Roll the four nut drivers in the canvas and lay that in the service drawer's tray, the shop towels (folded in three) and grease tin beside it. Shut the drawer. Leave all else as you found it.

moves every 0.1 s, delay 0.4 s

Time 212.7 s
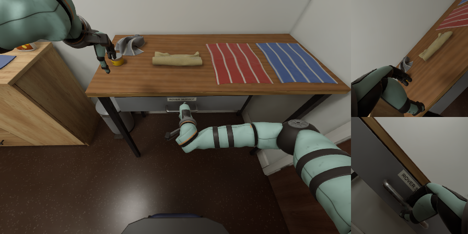C554 R509624345500579562501438579008t513525605i518546606m504546606e578579286 L450561343500600509500509400052t513493605i518428605m503429605e389530273 E500539

Rt504528485i498480488m500491494
Ri498480489m500492496
Rt503525487m501494497
hold
R501495497t504526486m501494497
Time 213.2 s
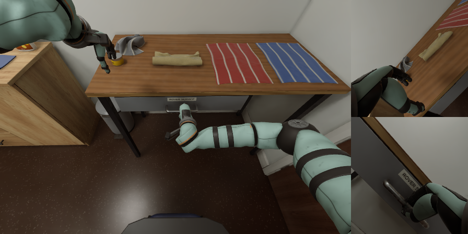C554 R509625345500579561501439579000t513534602i518541604m503541603e578579286 L450561343500600509500509400052t513493605i518428605m503429605e389529272 E500539

R500495495
R500496493
R501496491
R501496489i498480490
R501496488
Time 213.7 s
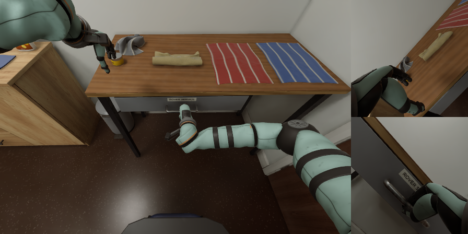C554 R509625345500579562501438579000t513534602i517541604m502539603e578579286 L450561343500600509500509400052t513493605i518428605m503429605e389529272 E500539

R501496487
R501496487500500499500
R501496485499500499500
R501496483499500500500
R501496481499500500500
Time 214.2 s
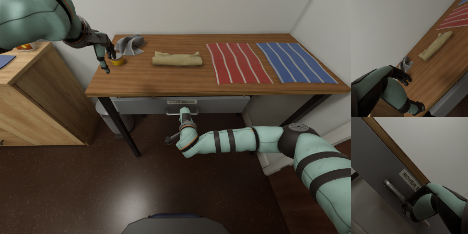C554 R509625340500579562501438579000t513534602i518542605m502539603e580581284 L450561343500600509500509400052t513493605i518428605m503429605e389529272 E500539

R501496480498500500500
R500496478498500500500
R500496477497500500500
R501496476497500500500
R501496476497500500500
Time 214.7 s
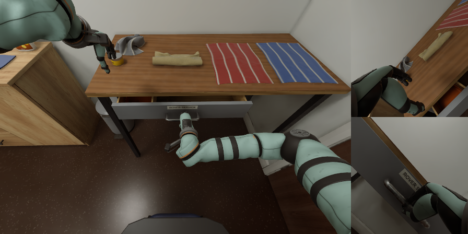C554 R509625332500580559500441580000t513534603i518542605m502539603e582585281 L450561343500600509500509400052t513493605i518428605m503429605e389529272 E500539

R500496476497500500500
R500496476497500500500
R500496476497500500500
R500496477497500499500
R500496478497500499500
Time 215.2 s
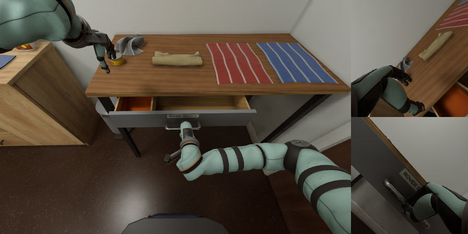C554 R509625320500584555501445584000t513534603i518542605m502539603e584591276 L450561343500600509500509400052t513493605i518428605m503429605e388529272 E500539

R500496479497500500500
R500496480497500500500
R500496482497500500500
R500496484497500500500
R500496487
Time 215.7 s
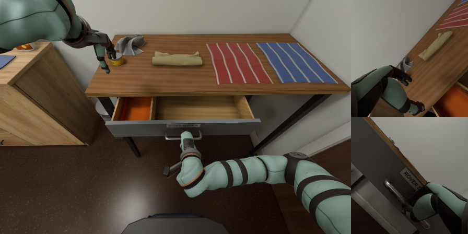C554 R509625308500587550501450587000t513533603i518542605m502539603e584598270 L450561343500600509500509400052t513493605i518428605m503429605e388529272 E500539

R500496490
R500496492499500500500
hold
hold
hold
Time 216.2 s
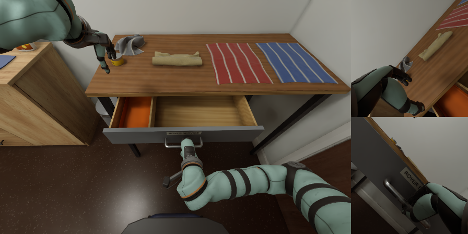C554 R509625302500589546501454589000t513533603i518541605m502539603e584603266 L450561343500600509500509400052t513493605i518428605m503429605e388530272 E500539

R500496497
R500496496
R500496494
R500496493501499499500
R500496492
R500496492501500500500
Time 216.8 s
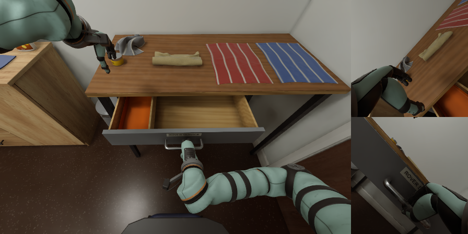C554 R509625300500589546501454589000t513533603i518541605m502539603e584603265 L450561343500600509500509400052t513493605i518428605m503429605e388530272 E500539

R500496492
R500496492501500500500
R500496492
R500496492
R500496492501500500500
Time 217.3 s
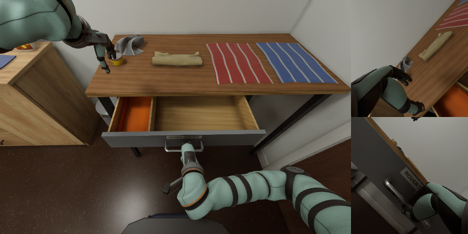C554 R509625297500588547500453588000t513533603i518541605m502539603e584605263 L450561343500600509500509400052t513493605i518428605m503429605e388530272 E500539

R500496492
R500496492
R499496492501499499500
R499496492
R500496492501500500500
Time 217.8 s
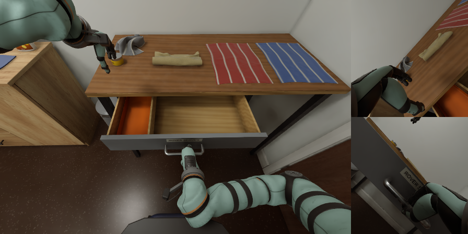C554 R509625294500588548501452588000t513533603i518541605m502539603e583607260 L450561343500600509500509400052t513493605i518428605m503429605e388530272 E500539

R500496491
R499496491501500500500
R499496492
R500496492501500500500
R500496492
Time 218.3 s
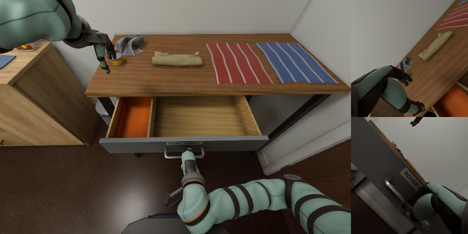C554 R509625291500587549500451587000t513533603i518541605m502539603e583609258 L450561343500600509500509400052t513493605i518428605m503429605e388530272 E500539

R499496492501500500500
R499496492
R500496491501499500500
R500496491
R499496492502500499500
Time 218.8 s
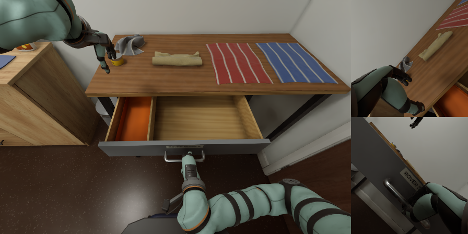C554 R509625288500586551500449586000t512533603i518541605m502539603e583610256 L450561343500600509500509400052t513493605i518428605m503429605e388530272 E500539

R499496492
R500496492
R499496492501500500500
R499496492
R500496491
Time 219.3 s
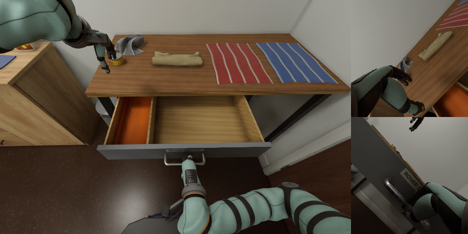C554 R509625285500585553500447585000t513533603i518541605m502539603e582612253 L450561343500600509500509400052t513493605i518428605m503429605e388530272 E500539

R499496491501499500500
R499496492
R499496492501500500500
R499496492
R499496491501500500500
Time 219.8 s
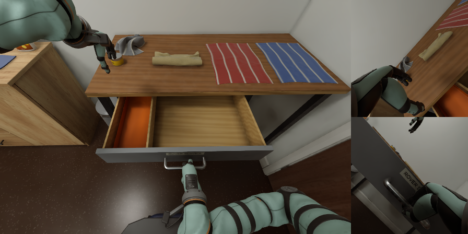C554 R509625282500584554500446584000t513533603i518541605m502539603e582613251 L450561343500600509500509400052t513493605i518428605m503429605e388530273 E500539

R499496491
R499497492501500499500
R499497492
R499496492501499500500
R499496492
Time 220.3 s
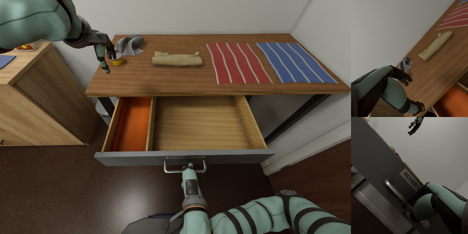C554 R509625279500584555500445584000t512533603i518541605m502539603e581614249 L450561343500600509500509400052t513493605i518428605m503429605e388530273 E500539

R499497492501500500500
R499497491
R499496491501500499500
R499496491502500499500
R499497492
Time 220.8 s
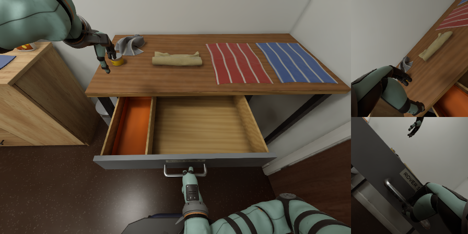C554 R509625276500583556500444583000t512534603i518541605m502539603e581615247 L450561343500600509500509400052t513493605i518428605m503429605e388530273 E500539

R499497492
R499497491501499500500
R499497492
R499496494
hold
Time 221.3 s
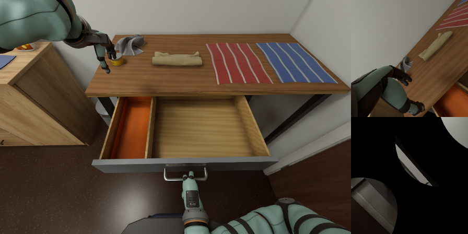C554 R510625273501582558500442582000t512534603i518541605m502539603e581617244 L450561343500600509500509400052t513493605i518428605m503429605e388530273 E500539

R499497497
hold
hold
R500498499
hold
hold
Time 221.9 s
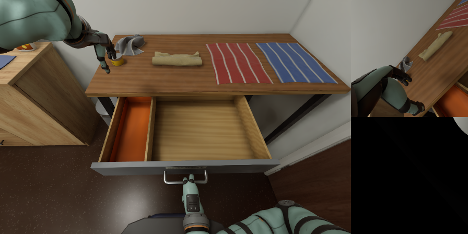C554 R510625271500581559499441581000t512534603i518541605m502539603e581617243 L450561343500600509500509400052t513493605i518428605m503429605e388530273 E500539

R500498498500500500500
R500499499
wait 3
Rt504524488i498482490
Rt501510496i499492497m501498499
Rt500499500i500501500m500501500
Rt500498500i500502500
Rm499502500
Rt500498500i500502500m499503500
Rt500496500i500505500m499506500
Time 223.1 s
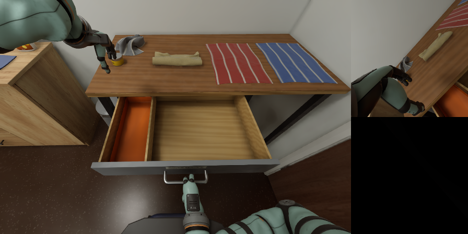C554 R510625271500581559500441581000t512533603i517543606m503538602e581617244 L450561343500600509500509400052t513493605i518428605m503429605e389530273 E500539

R501498499t500488501i500513500m499515501
Rt500487501i500514500m500514502
Rt500491501i500511500m500513502
Ri500506500m502508502
hold
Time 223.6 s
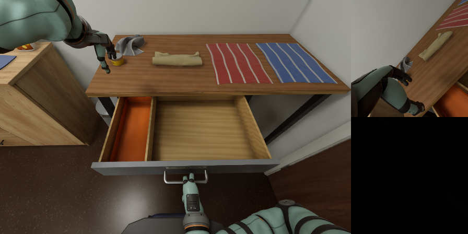C554 R510625271500581559499441581007t512528603i518548605m501546603e581617244 L450561343500600509500509400052t513493605i518428605m503429605e389530273 E500539

hold
hold
Rm501502500
Rm501503500
hold
hold
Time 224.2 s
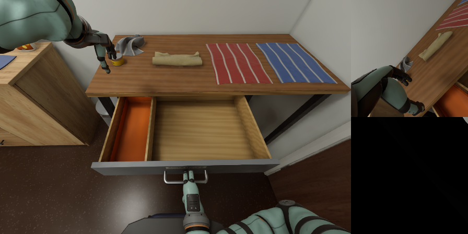C554 R510625271500581559499441581028t512519604i518560605m504558605e581617244 L450561343500600509500509400052t513493605i518428605m503429605e389530273 E500539

R500499500m500504501
R500499501 B499500500
R500499502 B498500500
R500499503m500504501 B497500500
R500498504 B496500500
R501498505 B495500500
R501499506m500504501 B494500500
R500499507 B494500500
R500499508 B493500500
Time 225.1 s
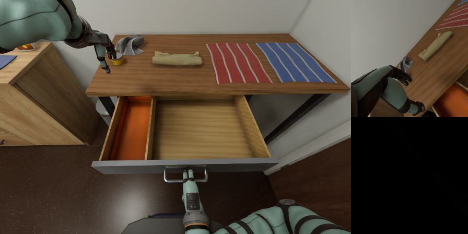C554 R510625273500581559500441581028t512519604i518560605m504559605e581617245 L450561343500600509500509400052t513493605i518428605m503429605e389530273 E500539

R501499509m500504501 B492500500
R501498509 B492500500
R501498509 B491500500
R500499510 B490500500
R500499510 B490500500
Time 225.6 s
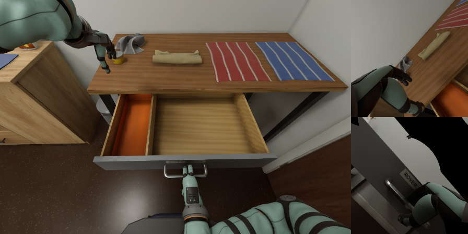C554 R510625277500581559499441581029t512519604i518560605m504560605e582615247 L450561343500600509500509400052t513493605i518428605m503429605e389530273 E500539

R501498510e501493512 B490500500
R501499510m500502501 B490500500
R500499511 B490500500
R500499511 B489500500
R501499511m499502500 B489500500
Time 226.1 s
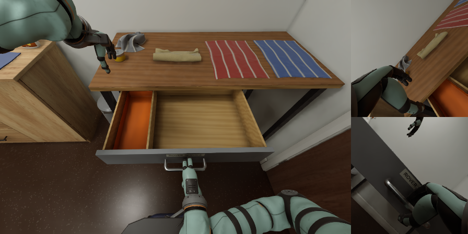C554 R510625283500581559499441581029t512519604i518560605m504560606e583613252 L450561343500600509500509400052t513493605i518428605m503429605e389530274 E500539

R501499511 B489500500
R500499511m499501500 B490500500
R500498510 B490500500
R501498510 B490500500
R501499509m501502500e501493510 B490500500
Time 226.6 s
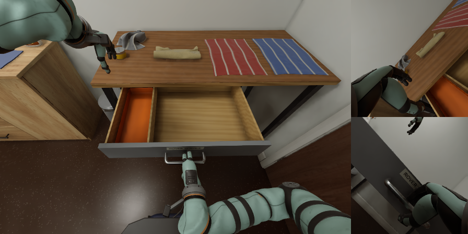C554 R510625289500581559499441581029t512519604i518560605m503560606e584611255 L450561343500600509500509400052t513493605i518428605m503429605e389530273 E500539

R501499509 B491500500
R500499508 B492500500
R500499508 B492500500
R500499508 B493500500
R501498506 B494500500
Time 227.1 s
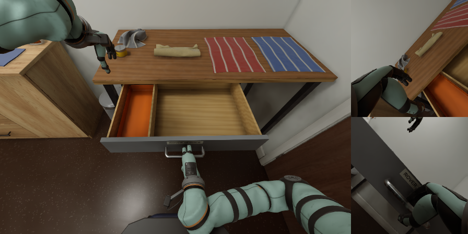C554 R510625294500581559499441581028t512519604i518560605m503559605e584608260 L450561343500600509500509400052t513493605i518428605m503429605e389530273 E500539

R501498506 B494500500
R500499505 B495500500
R500499503m500503500 B496500500
R500499503m500503500 B497500500
Rm500503501
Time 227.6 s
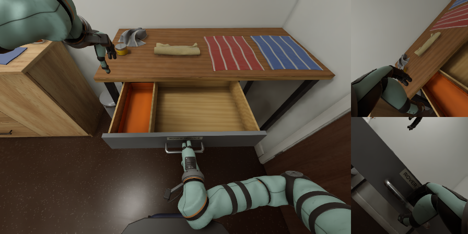C554 R510625298500581559499441581028t512519604i518560605m504559605e584606261 L450561343500600509500509400052t513493605i518428605m503429605e389530273 E500539

B499500500
R500499501
R500498503 B497500500
R501498505 B495500500
R501498504 B495500500
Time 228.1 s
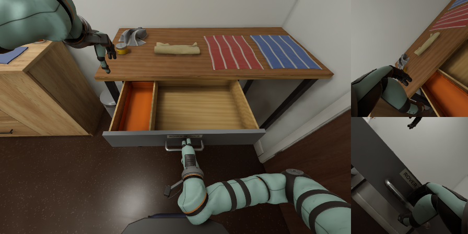C554 R510625299500581559500441581029t512519604i518560605m504560605e584606262 L450561343500600509500509400052t513493605i518428605m503429605e389530273 E500539

hold
hold
Rm500499499
Rm500498499
hold
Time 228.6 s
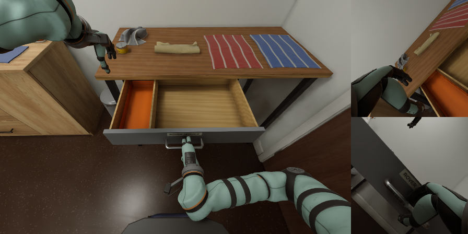C554 R510625302500581559499441581030t512519604i518560605m504562606e585605264 L450561343500600509500509400052t513493605i518428605m503429605e389530274 E500539

R500499499
hold
hold
Rt500501500
R501499497t500503500i500498500
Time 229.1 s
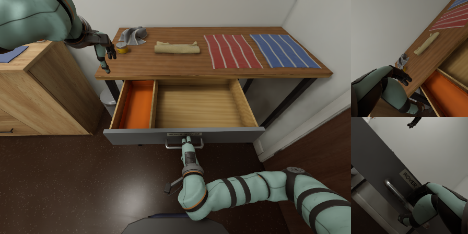C554 R510625301500581559499441581029t512519604i518560605m504560605e585605263 L450561343500600509500509400052t513493605i518428605m503429605e389530273 E500539

R501499495499500500500t501507499i500495499m500498500
R500499494t501513497i500491498m500496499
R500499493499500500500t500499500i500500501m500499500
R500499493498500500500i500503501
R500499494i500504501m500501501
R501498494499500500500t500499501i500498500
R501498493499500500500t500505500i500494499m500498500
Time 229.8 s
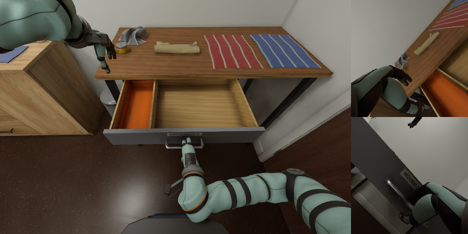C554 R510625299500582557499443582016t513528603i518554604m504557604e584606262 L450561343500600509500509400052t513493605i518428605m503429605e389530273 E500539

R500499492499500501500t501511498i500490498m500495499
R500499492499500501500t500499500i500498499m500497499
R501499493498500500500t500498500i500498499m500499499
R501499493t500495501i499500500m500499500
R500499494499500500500i500499500m500498500
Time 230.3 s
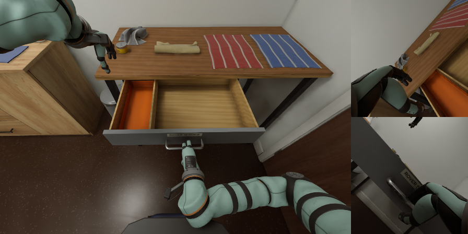C554 R510625296500584555500445584020t513526604i518557606m504559606e584607259 L450561343500600509500509400052t513493605i518428605m503429605e389530273 E500539

R500499495i500498500m500497500
Ri500497500m500497500
Rm500496499
R501499499i500496499
R501498499t500497500i500499499m500500499
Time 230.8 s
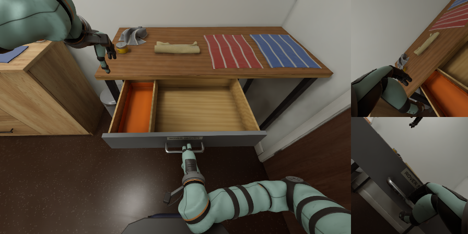C554 R510626294500585553500447585022t513523604i518558606m504558606e584609257 L450561343500600509500509400052t513493605i518428605m503429605e389530273 E500539

R501494501497500500500e499498504
R500490502495500500500t500496500i500501499m499502499e498498505
R500485501i500501500e497499502
R501482499i500503500m500503500e496501500
R501478497501500500500e495502500
R500475498t500498500i500503500m501503500e493502500
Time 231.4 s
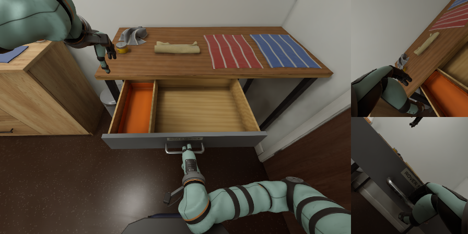C554 R510624294500587550500450587024t513521604i518557605m504557605e584609258 L450561343500600509500509400052t513493605i518428605m503429605e389530273 E500539

R500472501m500502500e490501502
R500469505t500497500i500503500m500503500e489501505
R500468510e488499508
R500469514t500497500i500503500m500503500e487497510
R500473517499500500500e488495512
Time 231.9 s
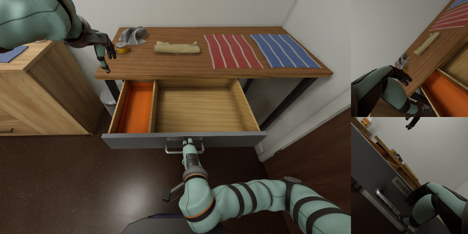C554 R510613294500587549500451587030t513518604i518561605m504561605e580610258 L450561343500600509500509400052t513493605i518428605m503429605e389530273 E500539

R500477521497500500500t500496500i500503500m500503500e488494513
R500480525494501500500e487492514
R500482528492501500500t500497500i500503500m500503500
R500483530491500500500t500497500i500503500
R500482531490500500500t500497500i500503500m500503500
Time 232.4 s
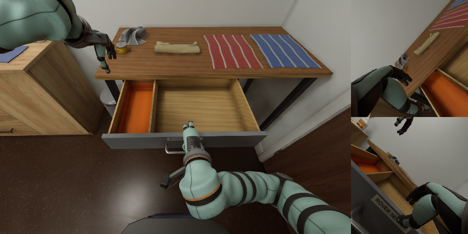C554 R510598301500588547499453588037t513515604i518564605m503564605e573609263 L450561343500600509500509400052t513493605i518428605m503429605e389530273 E500539

R501481531490500500500t500497500i500503500m500503500e484484520
R502480531492500501500t500497500 L502498499i500499500m501499500
R504475531494500501500t500497500i500503500m500503500 L506496501
R506471530494500501500 L511494504t500502500i500498500m500498500
R508467532495500501500t500497500i500503500m500503500e501466527 L518491508499500499500
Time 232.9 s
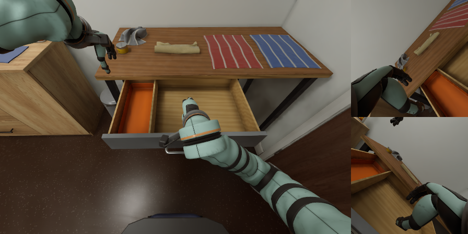C554 R509589318500595531500469595045t512510604i518568605m503568605e562603271 L450561343500600509500509400052t513493605i518428605m503429605e389530273 E500539

R511464534495500502500e510458531 L524488511499500498500t500503500i500497500m500497500
R514461535495500502500t500496500i500504500m500504500e508457527 L529486514499501498500i500498500
R515460534495500502500t500498500i500502500m500502500e504459522 L532485516500501498500t500503500i500497500m500497500
R515461531496500503500t500496500i500504500m500504500 L533485516500500498500
R514464528497500503500t500498500i500502500m500502500 L532486515500500498500t500503500i500497500m500497500
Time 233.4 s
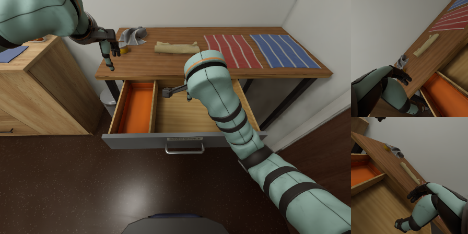C554 R512575335499598518500482598053t512507604i518572605m503572605e559588284 L455559346501600508501508400055t513495605i518426605m503427605e395529278 E500539

R513467525497500502500t500496500i500503500m500503500 L530486514500500498500
R512472521498500501500t500498500 L525488512500500498500t500502500m500498500
R509480514499501501500t500498500i500502500m500502500 L518491508
R505487508 L511493504
R502492502 L505496501
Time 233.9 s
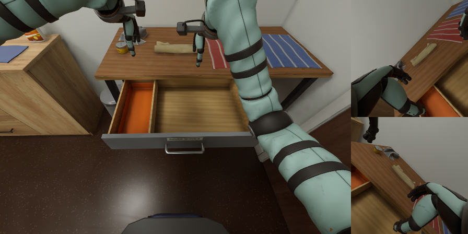C554 R519556353494600507499493600061t512503604i518576605m503576605e559566294 L472551355505600506500506400063t513498605i518422605m503423605e412526288 E500539

R501496499501500500500
hold
hold
Re504498500
Re517489501
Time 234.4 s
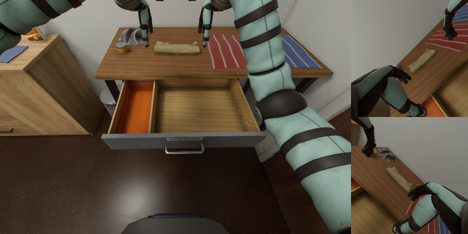C554 R522548359493600505500495600065t512500604i518578605m503578605e559559295 L479548359506600506500506400065t513500605i518422605m503422605e418525290 E500539

Re530479501
Re533473500
Re530470498
Re526468496
Re522466495 L500498499
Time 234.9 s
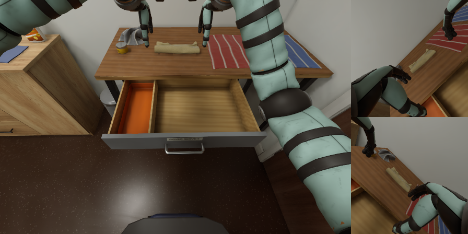C554 R521548359493600506500494600065t512500604i518578605m503578605e566555295 L479549359507600506500506400065t513500605i518422605m503422605e418525290 E500539

Re518465493
Re513465492
Re509465491
Re505475493
R501498499
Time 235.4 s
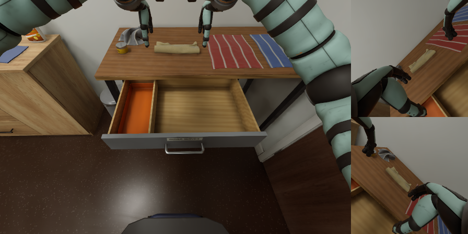C554 R522548359494600506500494600065t512500604i518578605m503578605e580536293 L479548359507600506500506400065t513500605i518422605m503422605e418525290 E500539

hold
hold
hold
hold
R500503499e498506503 L500503499499500500500e502508503
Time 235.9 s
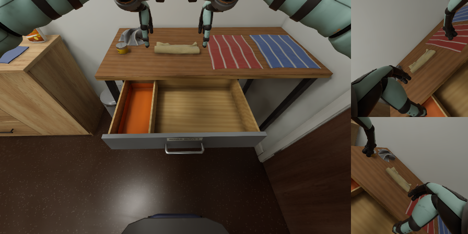C554 R522549359493600505500495600065t512500604i518578605m503578605e583526290 L479549359507600506500506400065t513500605i518422605m503422605e418525290 E500539

R500511500499500500500e499515506 L500511500e501517506
R500519501e500524509 L500520502e499525509
R500524502e502528510 L500524502e497529510
R500528501e503530511 L500527501499500499500e496531510
R500523499500500500500e502528510 L500523499e497528510
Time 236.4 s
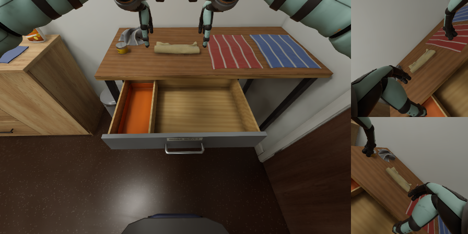C554 R522549359493600505500495600065t512500604i518578605m503578605e583527290 L479549359507600505500505400065t513500605i518422605m503422605e418527291 E500539

R500516498e501524509 L500516498500500500500e498524509
R499515497e501522509 L500515497e498522509
R500517498e501525510 L500517498e498525510
R500518500499500500500e501525510 L500519500e499526510
R500516500e501521509 L500516500e499522509
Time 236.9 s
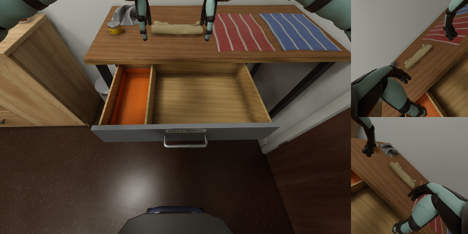C559 R522547350493600504500496600065t512500604i518578605m503578605e586525285 L479547350507600504500504400065t513500605i518422605m503422605e415524286 E500539

R500516498e502522509 L499515498e498522509
R500516497e502524510 L500516497e498523510
R499516497e502524510 L500516497e498523510
R500514498501500500500e502523510 L500514497e498523510
R500508497e501520509 L500509497501500500500e499520509
